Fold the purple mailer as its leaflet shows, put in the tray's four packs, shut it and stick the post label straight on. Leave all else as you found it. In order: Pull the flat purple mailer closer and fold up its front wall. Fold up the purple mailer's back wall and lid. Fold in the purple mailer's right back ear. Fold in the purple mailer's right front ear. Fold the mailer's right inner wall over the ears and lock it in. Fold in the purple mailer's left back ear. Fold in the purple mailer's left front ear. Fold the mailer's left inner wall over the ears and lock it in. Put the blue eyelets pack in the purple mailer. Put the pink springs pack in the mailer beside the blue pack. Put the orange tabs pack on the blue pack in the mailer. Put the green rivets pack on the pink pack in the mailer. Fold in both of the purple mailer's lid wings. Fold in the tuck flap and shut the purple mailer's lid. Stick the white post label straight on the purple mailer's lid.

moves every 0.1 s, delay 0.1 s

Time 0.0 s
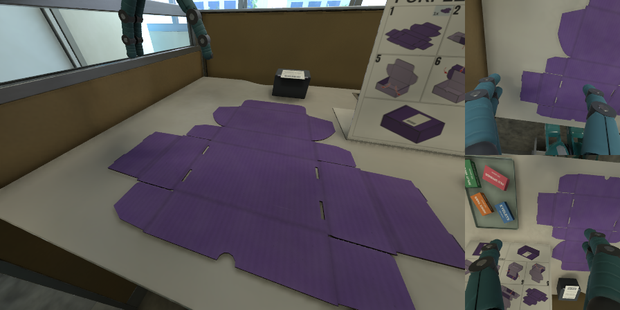C541 R568489292500600501402500518126t500425646i512574647m488574647e628442249 L469510344500600501598500483126t500575645i512426647m488426647e405469310 E510540

hold
E490496
E465488
E436478
E417472
E421474
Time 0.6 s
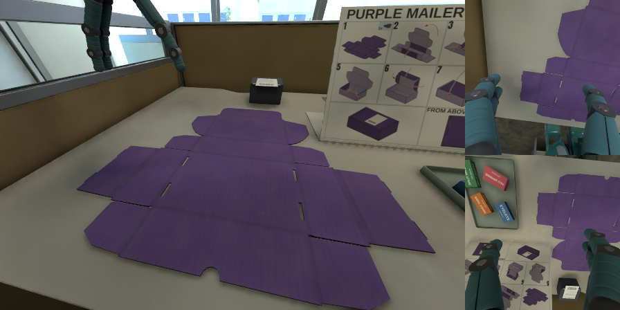C537 R557490302500600501400500502126t500425646i512574647m488574647e624443270 L451511337500600501600500499126t500575645i512426647m488426647e393470293 E501537

E445482
hold
hold
hold
hold
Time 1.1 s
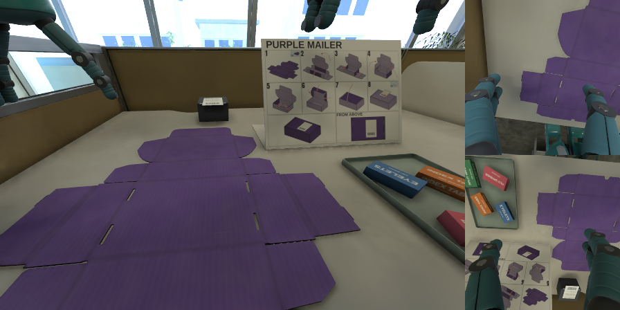C533 R540491313500600501402500478126t500425646i512574647m488574647e611444298 L428512322500600501597500523126t500575645i512426647m488426647e382471265 E487532

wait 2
E501500
E514500
E536500
E552500
E549500
hold
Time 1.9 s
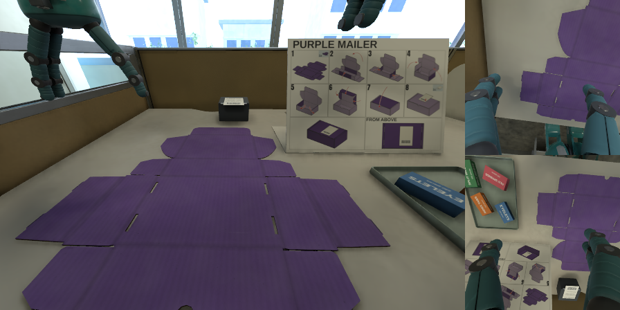C533 R551491306500600501400500492126t500425646i512574647m488574647e620444281 L442512332500600501600500508126t500575645i512426647m488426647e388471282 E496532

hold
hold
hold
hold
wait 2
Le499496500
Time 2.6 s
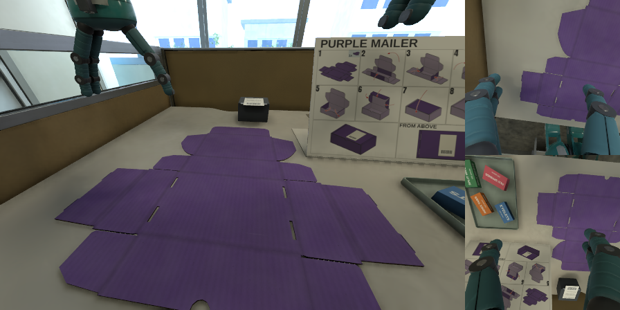C533 R556491302500600501400500500126t500425646i512574647m488574647e623444271 L449512336500600501600500501126t500575645i512426647m488426647e392471291 E500532

Le497487499
Le496480498
Le497478498
Le497478498
Le498479498
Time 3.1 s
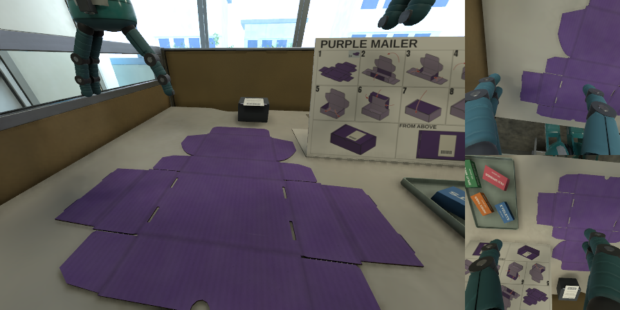C533 R556491302500600501400500500126t500425646i512574647m488574647e623445271 L450512336500600501600500501126t500575645i512426647m488426647e391464290 E500532

hold
hold
hold
hold
hold
B496502498
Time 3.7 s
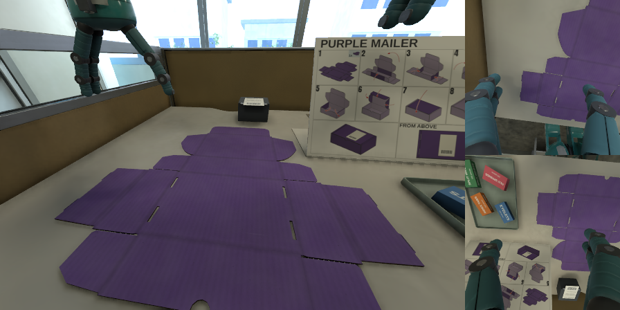C533 R556491302500600501400500500126t500425646i512574647m488574647e623444271 L450512336500600501600500501126t500575645i512426647m488426647e391458290 E500532

B486508495
B474515491
B463521486
B455526483
B450529481
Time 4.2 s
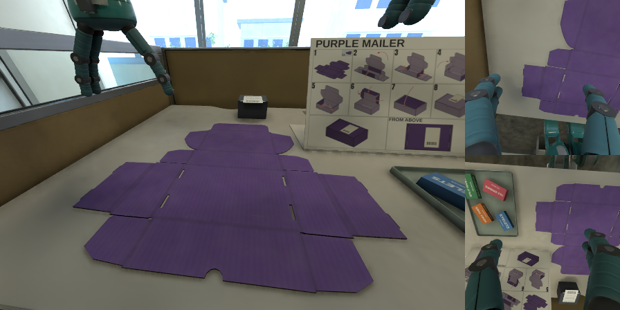C533 R556491302500600500400500500126t500425646i512574647m488574647e623444271 L450512336500600500600500501126t500575645i512426647m488426647e391458289 E500532

B448530480
L499500500 B448530480
B452528481
B459524484
B467519487
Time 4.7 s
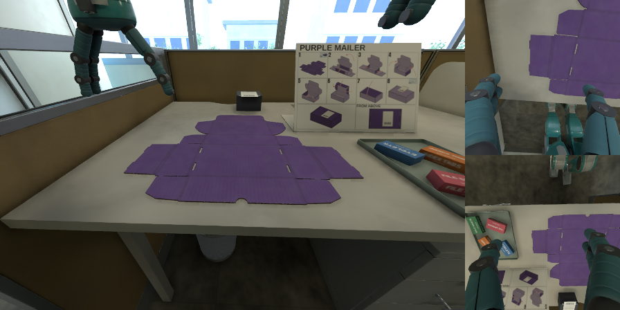C533 R556491302500600501400500500126t500425646i512574647m488574647e623445272 L449512336500600501600500501126t500575645i512426647m488426647e391459290 E500532

B478512491
B491505496
hold
hold
hold
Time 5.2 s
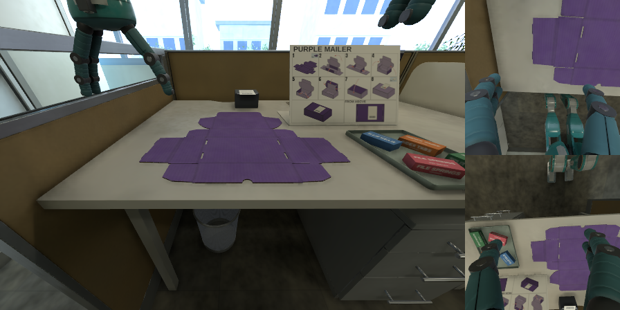C533 R556491302500600501400500500126t500425646i512574647m488574647e623445271 L449512336500600501600500501126t500575645i512426647m488426647e391459290 E500532

hold
hold
hold
hold
hold
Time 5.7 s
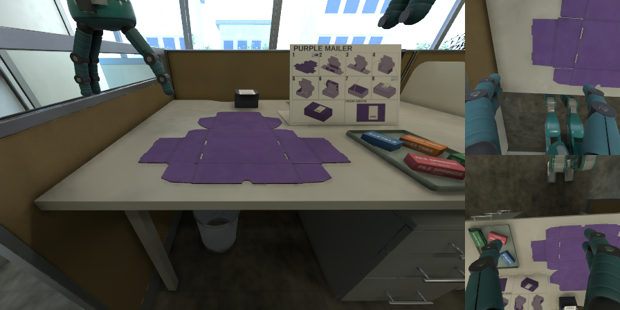C533 R556491302500600501400500500126t500425646i512574647m488574647e623444271 L449512336500600501600500501126t500575645i512426647m488426647e391458290 E500532

L502501499500499499500
L507502497499498497500
L513504494498497495500e501501501
L519506492497495493500e501500501
L525507489495493491500e503501502
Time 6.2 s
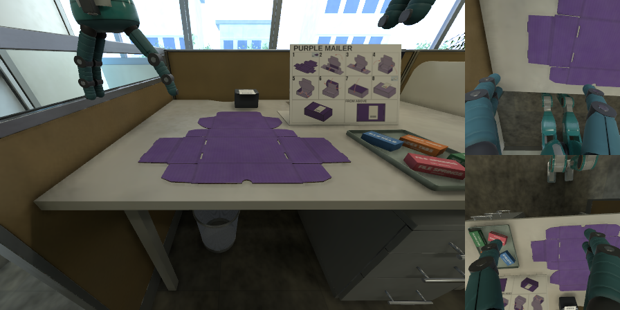C533 R556491302500600501400500500126t500425646i512574647m488574647e623444271 L453513335504600499600496504126t500575645i512426647m488426647e391459290 E500532

L530508485493491489500e503502502
L534508482492488487500e502503502
L538508479490486486500e502504502
L542505477487484485500e504504503
L545502474483481484500e504504503
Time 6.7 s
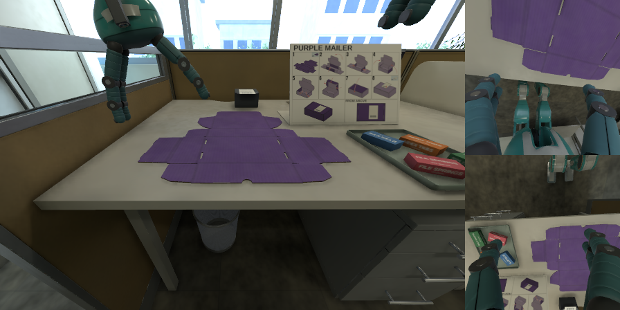C533 R556491302500600500400500500126t500425646i512574647m488574647e623445271 L470517326527596489594476525126t500575645i512426647m488426647e392460291 E500532

L547500472479478484500e504506503
L547496472476476484500e504506503
L547493472472473485500e504506503
L546491474468471487500e504507503
L544488478464469489500e505507503
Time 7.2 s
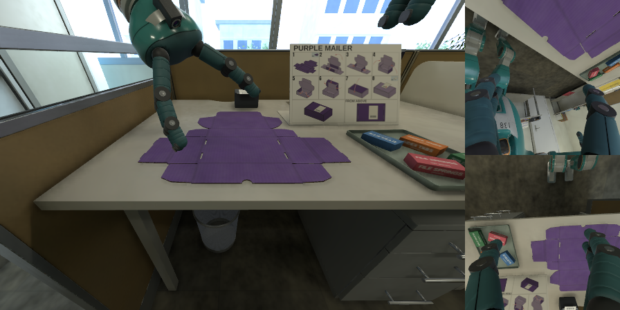C533 R556491302500600500400500500126t500425646i512574647m488574647e623444271 L497516310561574472564473572126t500575645i512426647m488426647e395463293 E500532

L541488483460468491500e507507504
L537490489457466493500e507508504
L532493495454465495500e505508503
L526498500452465497500
L520506506450464499500
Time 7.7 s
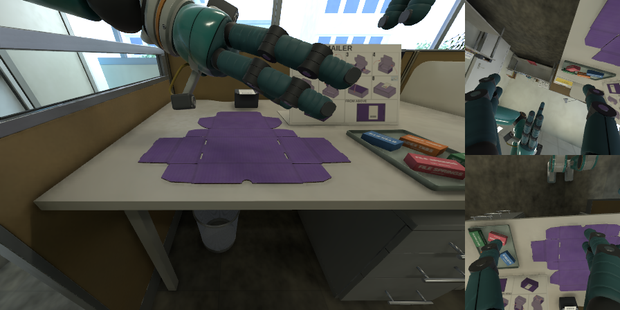C533 R556491302500600501400500500126t500425646i512574647m488574647e623445271 L519509302588540476508537593126t500575645i512426647m488426647e399466295 E500532

L515511511450463501500
L510514514452463503500
L505511518456463503500
L501504522463465503500
L497501523468467504500
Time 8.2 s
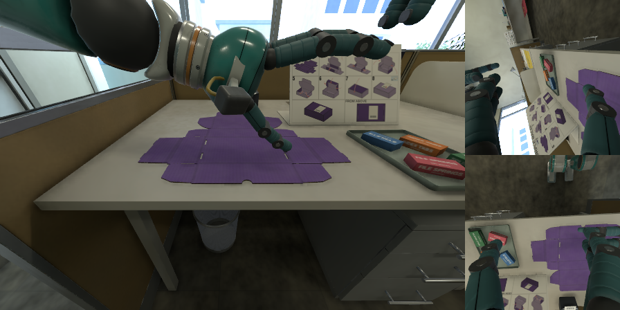C533 R556491302500600501400500500126t500425646i512574647m488574647e623445271 L527514309594534509465592515126t500575645i512426647m488426647e403468297 E500532

L492504519470468505500
L486509512472469507500e507490503
L481513506474470509500e508490503
L477515500476471511500
L474516494478473512500
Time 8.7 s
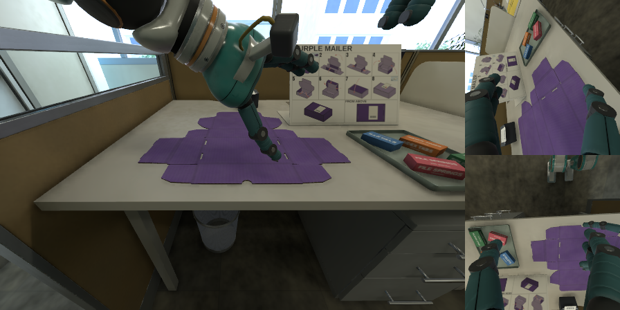C533 R556491302500600501400500500126t500425646i512574647m488574647e623445271 L521519318574557536469576443126t500575645i512426647m488426647e407462299 E500532

L471515489480475513500
L469514486482477514500
L468511484485479514500
L468509482487480514500
L469506482489483514500
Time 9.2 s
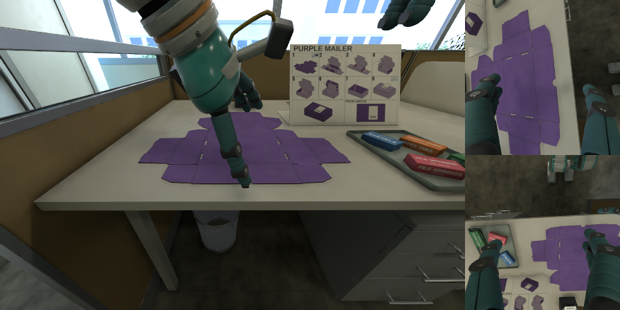C533 R556491302500600501400500500126t500425646i512574647m488574647e623445271 L504527312539584537489544411126t500575645i512426647m488426647e410456301 E500532

L471504483491485514500
L474502483492487513500
L477500485494489511500
L480499488495492510500
L484498490496494508500
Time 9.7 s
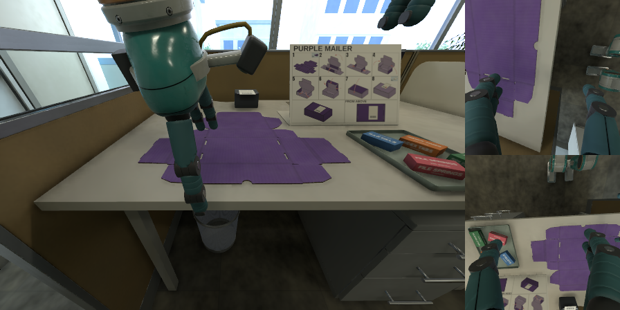C533 R556491302500600501400500500126t500425646i512574647m488574647e623445271 L488530303509596528507528404126t500575645i512426647m488426647e413452301 E500532

L488498492497495506500
L492499495499497504500
hold
hold
L500500500499500500500
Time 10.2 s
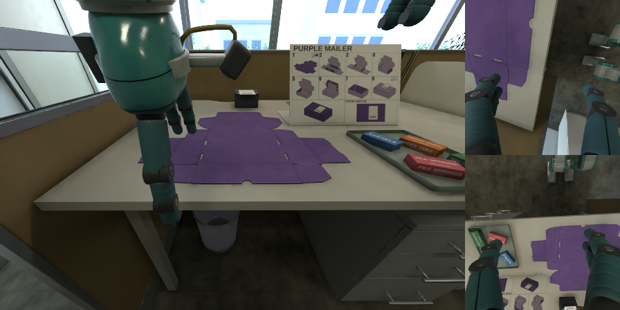C533 R556491302500600501400500500126t500425646i512574647m488574647e623445271 L482529299497597525512525404126t500575645i512426647m488426647e414450301 E500532

hold
hold
R493512514500510501500 L502519496508500500500t500492500i500509500m500509500
R485524528500520501500 L504536491516500499500t500488500i500512500m500512500
R483530533499524501500 L505537490516501498500t500489500i500511500m500511500e528535510
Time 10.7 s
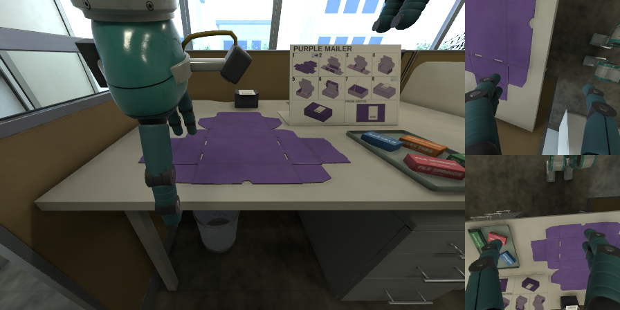C533 R555493305500600501400500506126t500425646i512574647m488574647e622446273 L482532299497596528512529405126t500574646i512428647m488428647e416452303 E500532

R483529533500524501500 L505528493513501498500t500491499i500511499m500511499e524528507
R483528532500524501500 L503516495507500499500t500493500i500511500m500511500
R482528532500524501500 Lt500494500i500511500m500511500
R483529532500524501500 Lt500494500i500512500m500512500
R483529532500524501500 Lt500493500i500505500m500505500
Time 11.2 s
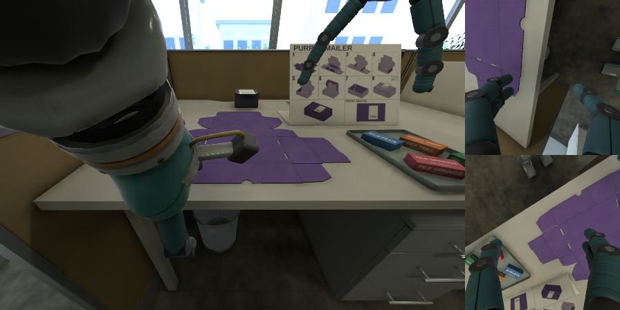C533 R546509323498600500413499550126t500425646i512574647m488574647e612455287 L484544296499589546513545412094t500558646i512447647m488447647e426464306 E500532

R483528532500524502500 Lt500493500i500505500m500505500
R483528532500524502500 Lt500492500i500503500m500503500
R483528532500524501500e475514516 Lt500501500
R482529532500523501500e473513515 Lt500492500i500510499m500510499
R482528532500523501500 Lt500497500i500501500m500501500
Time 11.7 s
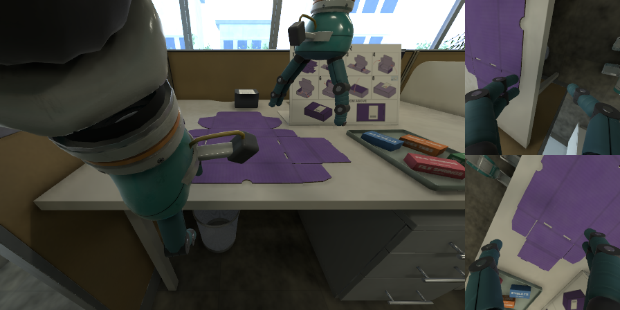C533 R536525340496600499445498583126t500425646i512574647m488574647e599464297 L484544296499589545513545412077t500549646i512455647m488455647e426464306 E500532

R483528532499524501500 Lt500496500
R483528532499524501500
R484527531499522501500 Lt500499500
R486523526499519501500
R489518520500515501500
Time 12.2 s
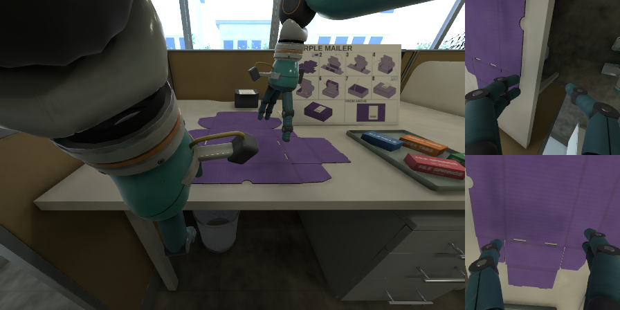C533 R527540358494600499486500599126t500425646i512574647m488574647e580474304 L484544296499589545513545412073t500546646i512456647m488456647e426464306 E500532

R494509511501508501500
R499503503
hold
R500500500
R500501501 L499500501
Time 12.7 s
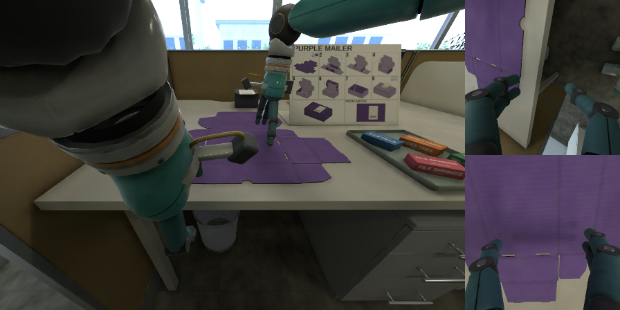C533 R524545363493600500500500600126t500425646i512574647m488574647e573477305 L484544296499589545512545412072t500545646i512456647m488456647e426464306 E500532

R502508505 L498502504501501498500
R503516509 L497504507501501495500
R503518508
R502515505 L499500502
R501512502
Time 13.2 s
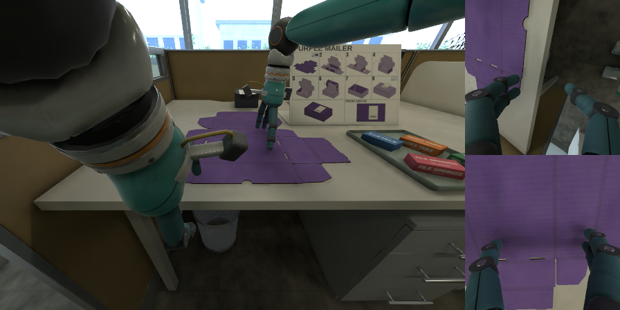C533 R525551366493600500500500600126t500425646i512574647m488574647e570480305 L483545298503589546514545412072t500545646i512456647m488456647e421465305 E500532

R499510500
R495510495499499500500
R489509489498497500500
R481509483499495500500 L500501501
R478509480499494500500e500502500
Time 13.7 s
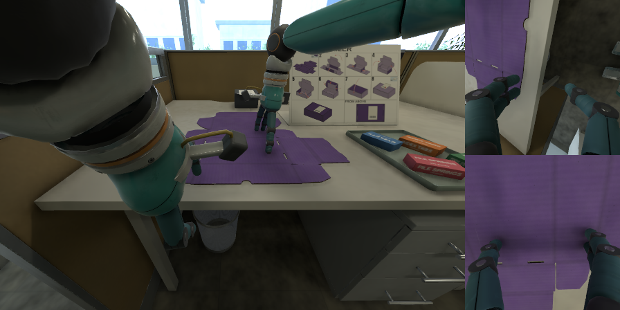C533 R524553366493600500498499600126t500425645i512575646m488577645e568481305 L483545298503589546514545412072t500545646i512456647m488456647e421465305 E500532

R476508479499494500500m500496502
R475508479500494500500t500502501i500498501
R475508478500494501500m500493503
R477508479499494501500i500497501
R480508481499495500500m500492503
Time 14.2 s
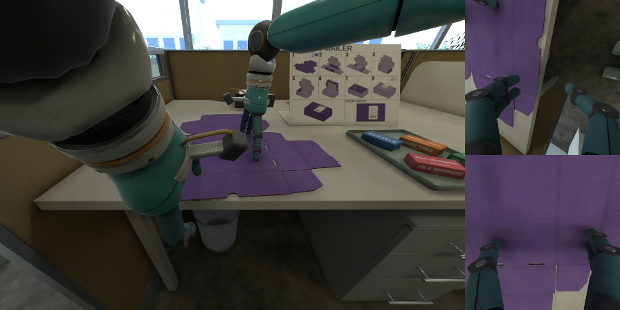C533 R512552357493600500488499599126t500423645i512576646m488578645e568481305 L483545298503589546514545412072t500545646i512456647m488456647e421465305 E500532

R484508484500496500500t500503501m500491503
R490508489i500497501
R495508494499498500500t500504502m500491503
R498508496t500505502m500491504
Ri500497501m500490504
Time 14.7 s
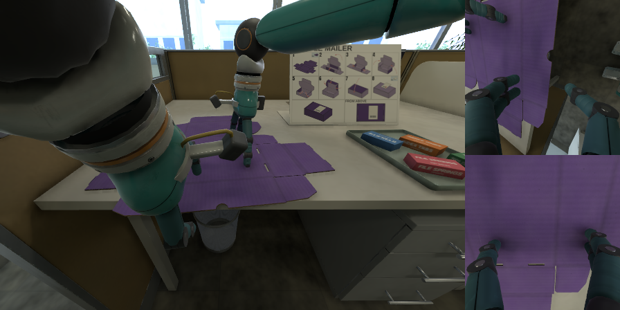C533 R505552351493600500483499599126t500423645i512574646m488577645e566481305 L483545298503589546514545412072t500545646i512456647m488456647e421465305 E500532

Rt500505502
Rm500489504
Rt500506503 L500500501
Rm500488505
Ri500498502
Rm500487505 L500500501
Rt500507502
hold
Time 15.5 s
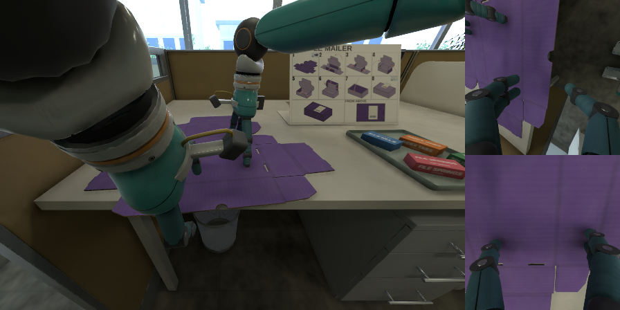C533 R505552351493600500483499599126t500424645i512574647m488576646e566481305 L483545298503589546514545412072t500545646i512456647m488456647e421465305 E500532

Rm500487504 L499505502501501499500t500496500i500505500m500505500
Rt500507503i500498500m500486504 L499514503504501497500
L499520505506501496500t500496500i500505500m500505500
Ri500498500m500486504 L500520507506501496500t500496500i500505500m500505500
Rt500508503 L499515511504501497500t500495500i500505500m500505500e496509498
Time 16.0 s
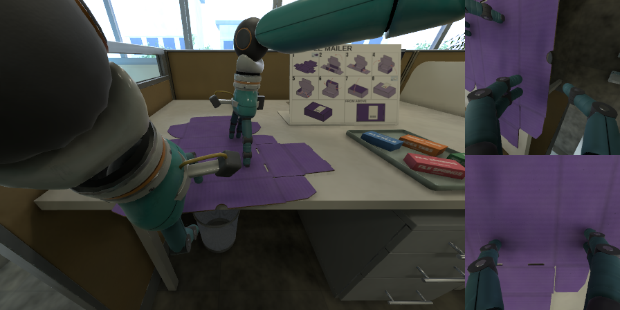C533 R505552351493600500483499599126t500424645i512574647m488575646e566481305 L483551300508585552514550415064t500541646i512461647m488461647e420470304 E500532

Rm500486505 L498509516t500495500i500505500m500505500e494499498
L497503518501500499500t500495500i500505500m500505500e492495498
Rt500509503m500485505 L498501517t500495500i500505500m500505500e493494498
L498498512t500495500i500505500m500505500
Ri500499500 L499494506t500494500i500505500m500505500
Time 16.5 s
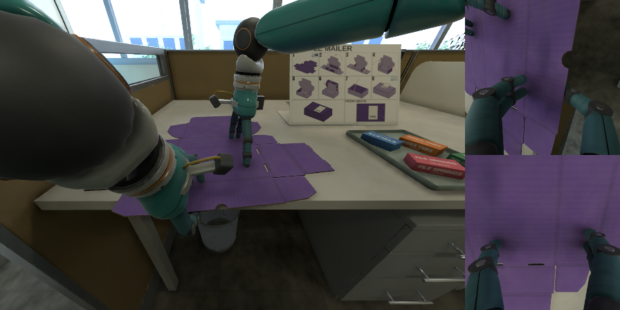C533 R505552351493600500483499599126t500424645i512574647m488575646e566481305 L482554307510583554515553416050t500535646i512468647m488468647e417471303 E500532

L500491502t500499500i500505500m500505500
Rt500508504 L500489503499500500500i500505500m500505500
Rm500484505 L500488505i500505500m500505500
L500487506498500499500i500505500m500505500
L500486508497500499500t500499499i500505500m500505500
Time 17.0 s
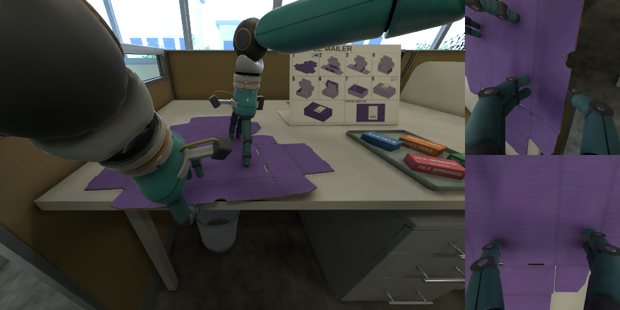C533 R505552351493600500483499599126t500425646i512573647m488575646e566481305 L482550308510584553515551415046t500538646i512475647m488475647e415467303 E500532

L500485510494501499500t500499499i500505500m500505500e492477497
Rt500508502i500500501m500484505 L499486513491501500500t500499499i500505500m500505500e491473496
L499488516488500500500t500500499i500505500m500505500e491474495
Ri500501500 L499490518486500502500i500505500m500505500
L500492520485500503500t500499500i500505500m500505500
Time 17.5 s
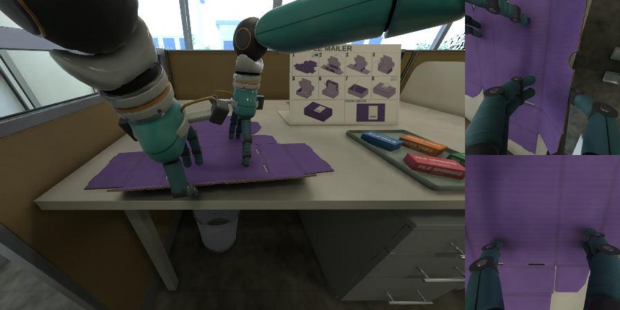C533 R505552351493600500483499599126t500425646i512574647m488574646e566481305 L481543314511592539514537408044t500543645i512482647m488482647e410456301 E500532

L500494521484499504500t500499500i500505500m500505500
L500497522484499504500t500499501i500505500m500505500
Ri500499500m500484505 L500500521485500504500t500499500i500505500m500505500
L500503521486500505500t500499500i500505500m500505500
L500505518487500504500t500499500i500506500m500506500
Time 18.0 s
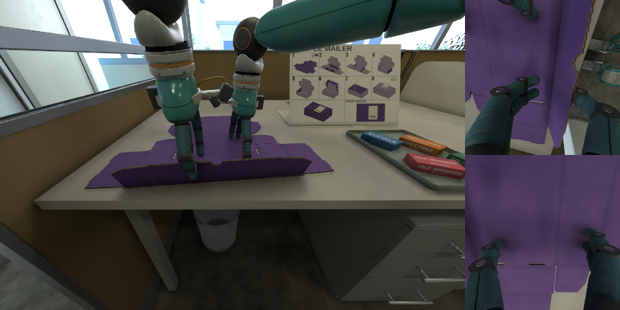C533 R505552351493600500483499599126t500426646i512574647m488574646e566481305 L481541323503599512512511401042t500547645i512488647m488488647e413450301 E500532

Rt500507502 L500506515488500501500i500506500m500506500e512509505
Rm500483505 L499506512490500500500i500501499m500501499
L499505509493500500500t500490500i500504497m500504497
Rt500506503 L500504505t500480499i500509495m500509495
L500502503t500470496i500515492m500515492
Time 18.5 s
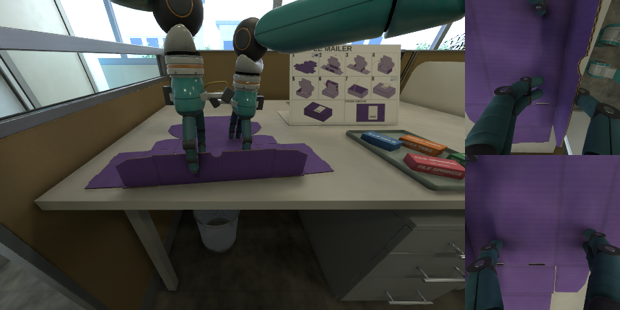C533 R505552351493600500483499599126t500425645i512574647m488574646e566481305 L480544328501600494512493401037t500549645i512495645m488495645e418454304 E500532

L500500500503499501500t500471495i500514493m500514493
L501497496507499501500t500474494i500513495m500513495
L501494492510500500500t500479494i500511497m500511497
L501494489513500498500t500483495i500509498m500509498
Rm500484505 L501495486514500496500t500482494m500509497
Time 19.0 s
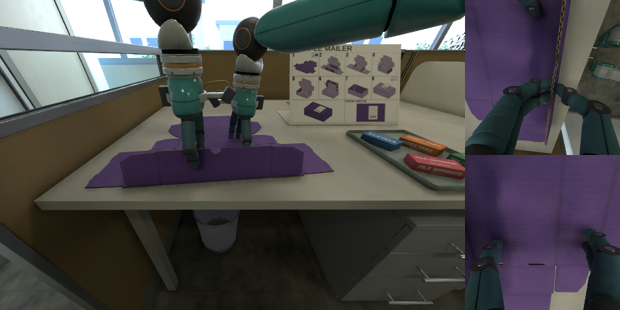C533 R505552351493600500483499599126t500425646i512574647m488574647e566481305 L480543325501600505512504401000t500527643i512510640m488510640e417452303 E500532

Rt500506502 L501497485514500495500t500481494
L501499486513500496500t500480493
L501499488510500497500e496497498
L501500492506500498500t500480493e498498499
Li500507496e498499499
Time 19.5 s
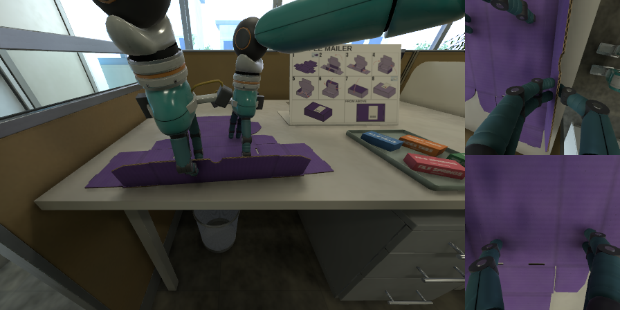C533 R505552351493600500483499599126t500425646i512574647m488574647e566481305 L481542318507596527513526404000t500526644i512511640m488511640e412448301 E500532

Rt500506502 L500499500500500499500
hold
Rt500506502m500485505
R502498499498501502500t500510500i500492500m500488501
R505478503498505504500t500513500i500488500m500487500
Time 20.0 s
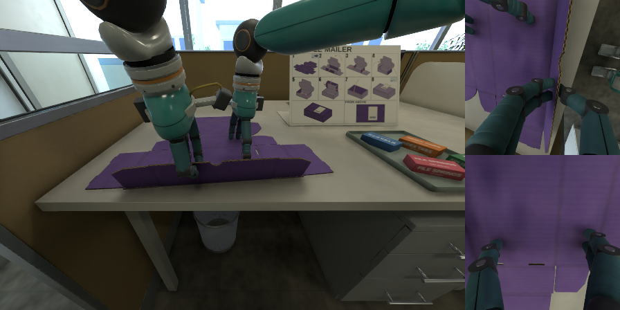C533 R505553351493600500483499599126t500426646i512573647m488573647e566481305 L481542318508596528513527405000t500526644i512511641m488511641e412449300 E500532

R508459506498511507500t500510499i500489499 L500497499
R511451506498516509500t500507499i500490499m500493498 L499494496500501501500
R516460503497520511500t500506500i500489500m500491499e534485496 L498489494499502502500
R520471500496524513500t500506500i500487500m500489499e541492491 L497484493499502503500
R523482497495526514500t500506500i500487500m500488500e543500486 L496480491499503504500
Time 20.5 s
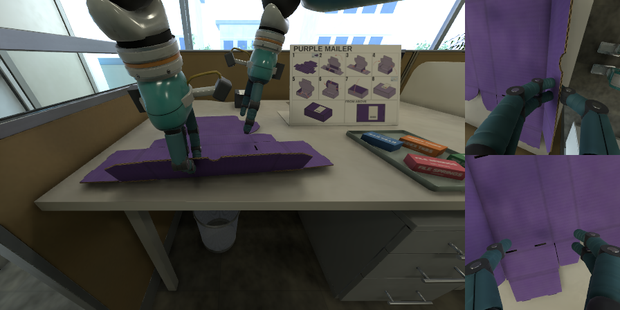C533 R511532353477597501511502599096t500442646i512555646m488554647e578474304 L481538316507596527511526404000t500525644i512512640m488511640e412446300 E500532

R524489496494527515500t500507500i500488500m500488500e543504482 L496476491499503504500
R524494495492527515500t500508500i500488500m500487500 L496474489498503504500
R524495494491526515500t500508500i500488500m500488500 L495472489498504505500e500476493
R523494495490525515500t500508500i500495500m500495500 L495470489498504506500i500508495m500507495
R523495495489524516500t500509500i500495500m500495500 L495471489498504506500
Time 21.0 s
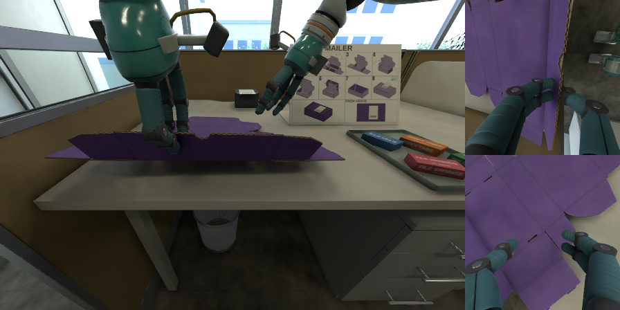C533 R523526351452588506555524580068t500452646i512537646m488537646e601475294 L478523310500597525503525403000t500525644i512511640m488511640e411435296 E500532

R524494495488523516500t500509500i500497500 L495472489499504505500
R524495494486522516500t500510500 L495473490499504505500
R522497495485521517500t500509499i500492499m500492499 L495475491499503505500
R520499495484520518500t500502500i500499500m500499500 L497478493499503504500
R517502496483517519500t500505499i500496500m500496500 L497483494499502504500
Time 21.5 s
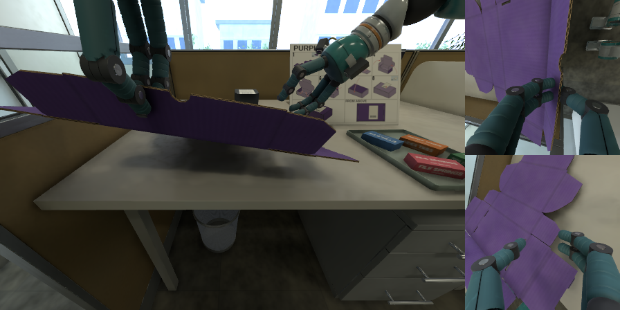C533 R535523348431571511568560542049t500465645i512531646m488531646e616479281 L475508305493597524494523403000t500525644i512512640m488511640e410425291 E500532

R515506496482515520500t500501500i500502500m500503500e510514482 L498487495500501503500e502490494
R512510496481513521500t500501500i500502500m500502500 L499492497500501502500e502491496
R509512497480510521500t500499500
R505516497479508522500
R504516498479506522500 L500500501
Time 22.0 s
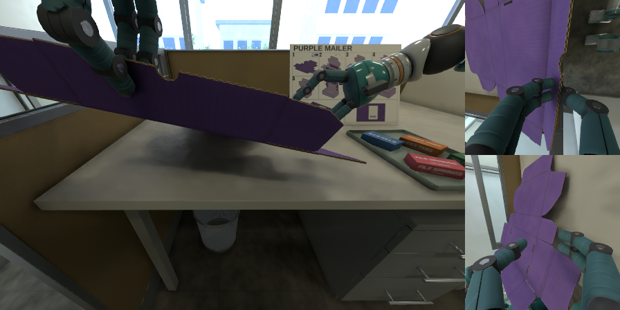C533 R541527346411544510544590498049t500466645i512532646m488532646e621489272 L474504303490597523491523403000t500525644i512512640m488511640e410420289 E500532

R504518497479504522500e482543493
R503518497479503522500e474549493
R502515497483502517500e477537495
R501506499492501508500e489516498
hold
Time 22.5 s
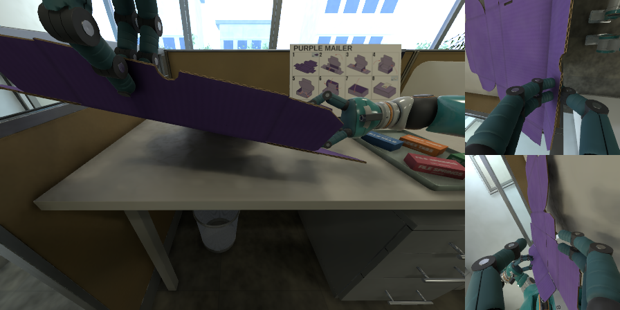C533 R543534344401512507509593464049t500466645i512533646m488533646e611510268 L474503303490597523491523403000t500525644i512512640m488511640e410420289 E500532

Li500509494
hold
R499501500 L500500500500501498500
R499502501500499500500 L499501500499501494500
R498502502 L499501500499501492500
R498502503499499500500 L499501500499502491500
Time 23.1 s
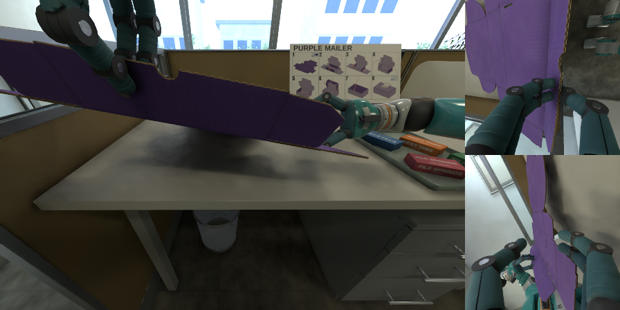C533 R542535345401512506509593463049t500466645i512533646m488533646e610511269 L474504303495597523491522403000t500526644i512512640m488512640e408421288 E500532

R499502502 L499501500499502491500
R499502502 L499501500499501491500
R499502502 L499501500499501493500
hold
hold
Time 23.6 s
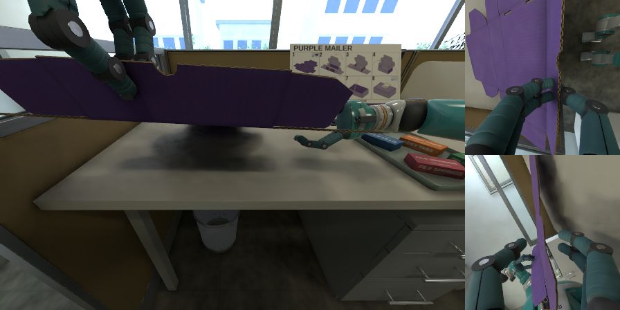C533 R542535346401512505509592463049t500466645i512533646m488533646e609511271 L474504303510597521492522403000t500525644i512511640m488512639e397425284 E500532

Lt500482494i500511493m500506497
hold
R493501503500498500500t500504500i500496500m500496500
R480504507500494500500
R470506509500492501500t500504500i500496500m500496500
